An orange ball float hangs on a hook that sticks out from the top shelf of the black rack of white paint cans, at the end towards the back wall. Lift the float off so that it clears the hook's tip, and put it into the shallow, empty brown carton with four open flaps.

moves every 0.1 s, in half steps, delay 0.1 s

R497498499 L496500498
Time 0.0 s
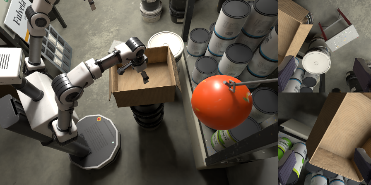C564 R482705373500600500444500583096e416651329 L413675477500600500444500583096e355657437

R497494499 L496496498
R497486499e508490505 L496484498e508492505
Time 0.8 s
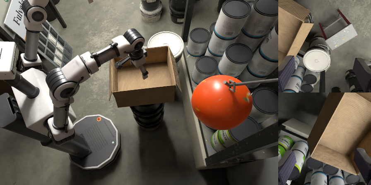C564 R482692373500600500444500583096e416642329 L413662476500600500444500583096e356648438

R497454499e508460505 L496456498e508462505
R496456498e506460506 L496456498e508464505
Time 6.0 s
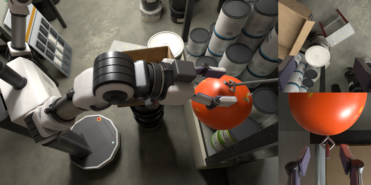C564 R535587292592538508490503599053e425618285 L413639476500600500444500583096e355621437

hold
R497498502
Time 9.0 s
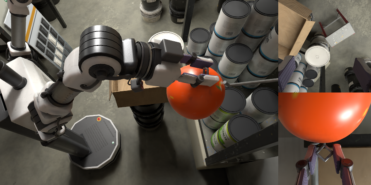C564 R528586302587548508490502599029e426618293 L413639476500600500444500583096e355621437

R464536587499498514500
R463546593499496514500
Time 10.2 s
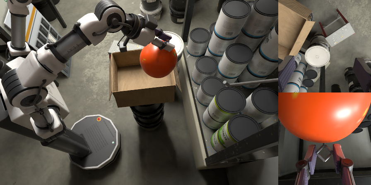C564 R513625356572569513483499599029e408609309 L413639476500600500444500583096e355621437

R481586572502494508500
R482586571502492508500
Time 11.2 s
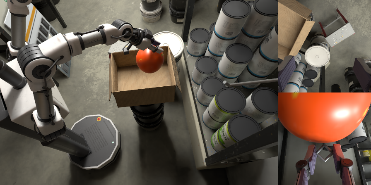C564 R506676392562576522473495596029e409615336 L413639477500600500444500583096e354621437

R491602550501492506500
R490602546501494506500
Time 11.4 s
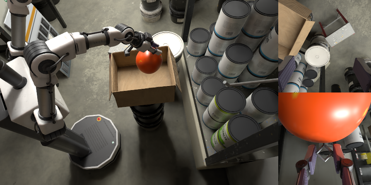C564 R505684396560577523471494595029e410616339 L413639477500600500444500583096e354621437

R491602543501494506500
R490604541501494506500
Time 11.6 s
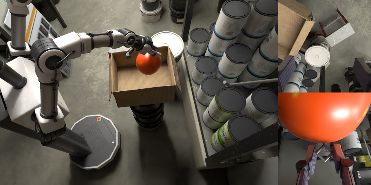C564 R504697402557578524469493595029e413622347 L413639477500600500444500583096e354621437

R492606537501492506500
R492608533500492507500
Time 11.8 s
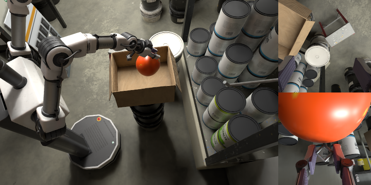C564 R503705405556579525468493594029e415624350 L413639477500600500444500583096e354621437

R494610529499494510500
R495610526497496511500
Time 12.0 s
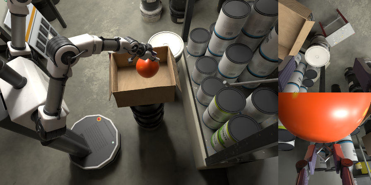C564 R503717409553581526466492594029e418629354 L413639477500600500444500583096e354621437

R495608522497496511500
R494608518496496509500
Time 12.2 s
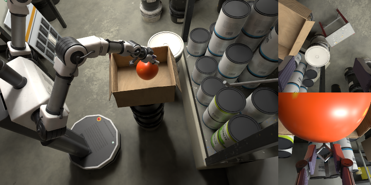C564 R502732412548584526465492593029e424638361 L413639477500600500444500583096e354621437

R497606514496496509500
R495600508494496509500
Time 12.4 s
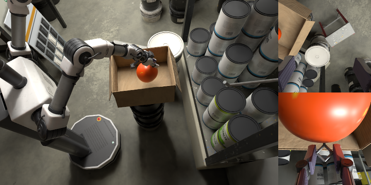C564 R502743414545586525464492593029e429645364 L413639477500600500444500583096e354621437

R498584504495498508500
R498566501496498505500
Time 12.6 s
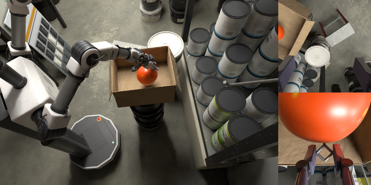C564 R502753415542588523463493593029e432651366 L413639477500600500444500583096e354621437

R497542499497498502500
R496524498497500502500
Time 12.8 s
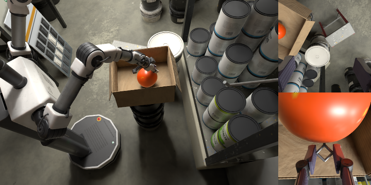C564 R502758415542588522462494592029e434654368 L413639477500600500444500583096e354621437

R496510498
R498500497500500500500
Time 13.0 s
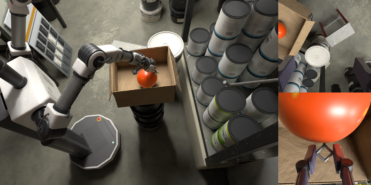C564 R502759415541589521463495593029e434656368 L413639477500600500444500583096e354621437

hold
hold
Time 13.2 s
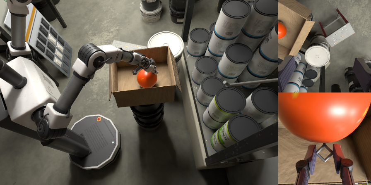C564 R502759415541589522463495593029e434656368 L413639477500600500444500583096e354621437

R499498498
hold
R499502498
R498506497
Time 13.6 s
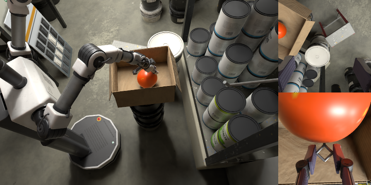C564 R502759415541589522463495593029e435656368 L413639477500600500444500583096e354621437

R498510497
R498510497
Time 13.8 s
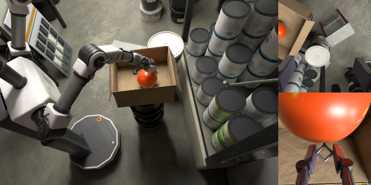C564 R502760415541589522463495593029e435657368 L413639477500600500444500583096e354621437

R498510497
R498510497
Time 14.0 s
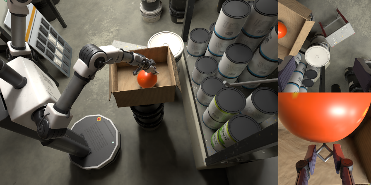C564 R502762415541589522463495593029e435657368 L413639477500600500444500583096e354621437

R498498497
hold
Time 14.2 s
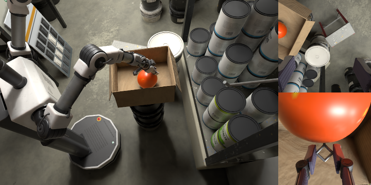C564 R502762415541588522463495593029e436657368 L413639477500600500444500583096e354621437

hold
hold
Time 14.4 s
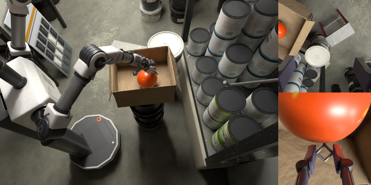C564 R502762415541588522463495593029e435657368 L413639477500600500444500583096e354621437

hold
hold
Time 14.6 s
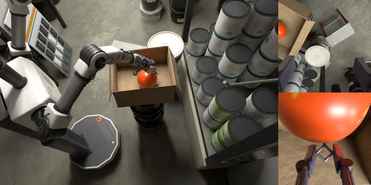C564 R502762415541589522463495593029e435657368 L413639477500600500444500583096e354621437

R496496498500500500510
R496498498500500500509
hold
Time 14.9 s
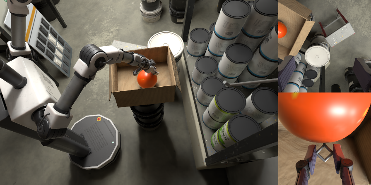C564 R502762415541589522463495593029e435657368 L413639477500600500444500583096e354621437

hold
R499496498500500500524
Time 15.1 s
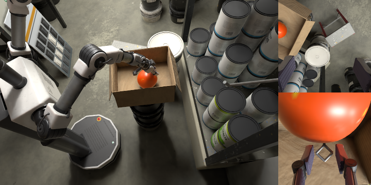C564 R502762415541589522463495593038e435657368 L413639477500600500444500583096e354621437

R499484498
R499466498500500500540
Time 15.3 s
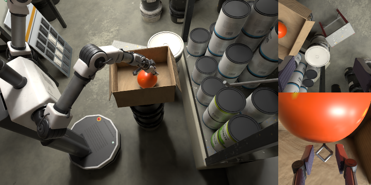C564 R502762415541589521463495593038e435657368 L413639477500600500444500583096e354621437

R498438497500500500540
R498414497500500500521
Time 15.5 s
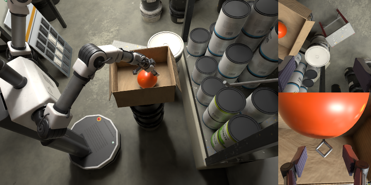C564 R502759415541589521463495593075e434655368 L413639477500600500444500583096e354621437

R496398498
R497396499
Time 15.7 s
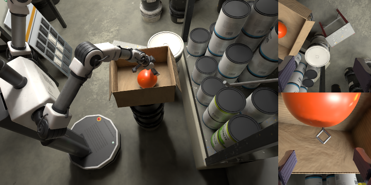C564 R502750415541589521463495593096e432650366 L413639477500600500444500583096e354621437

R499410498
R501432497
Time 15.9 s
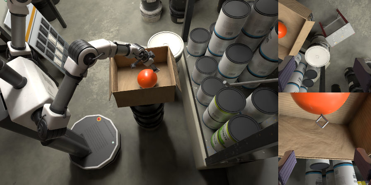C564 R502739415541589521463495593096e428644364 L413639477500600500444500583096e354621437

R501462497
R499486498
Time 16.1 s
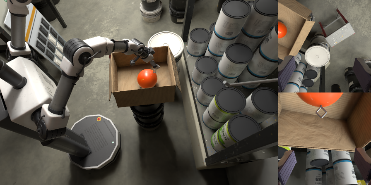C564 R502731415541589521463495593096e426640362 L413639477500600500444500583096e354621437

hold
hold
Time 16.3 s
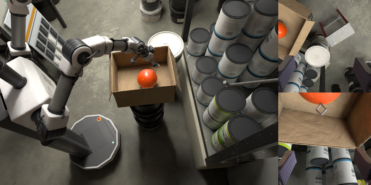C564 R502730415541589521463495593096e426640362 L413639477500600500444500583096e354621437

hold
hold
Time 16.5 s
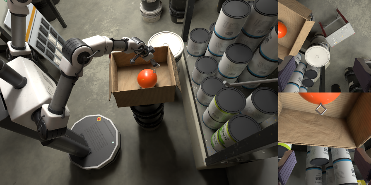C564 R502731415541589521463495593096e426640362 L413639477500600500444500583096e354621437

R500498496
hold
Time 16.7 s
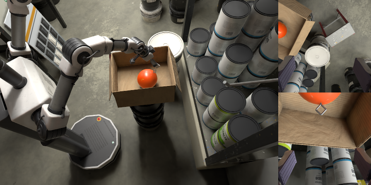C564 R502730415541589521463495593096e426640362 L413639477500600500444500583096e354621437

R500498496
hold
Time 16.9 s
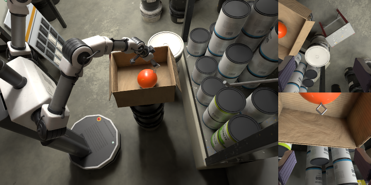C564 R502730415541589521463495593096e426640362 L413639477500600500444500583096e354621437

hold
hold
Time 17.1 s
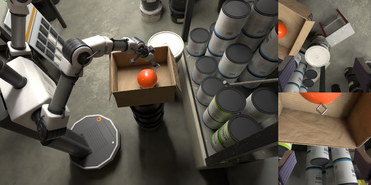C564 R502730415541589521463495593096e426640362 L413639477500600500444500583096e354621437

hold
hold
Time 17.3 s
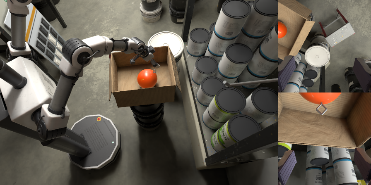C564 R502730414541589521463495593096e426640362 L413639477500600500444500583096e354621437

hold
hold
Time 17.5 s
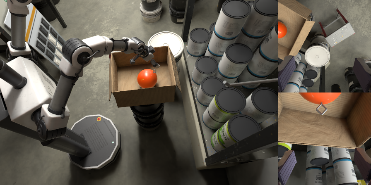C564 R502730414541589521463495593096e426640362 L413639477500600500444500583096e354621437

done
